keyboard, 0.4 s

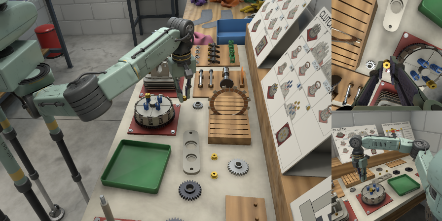R 13 585 843, 0 100 0, -97 0 -26, 16. Base. Camera 691, -6 61 79, 100 9 0

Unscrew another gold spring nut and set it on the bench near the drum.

> d18 f57 w5 e19 x16
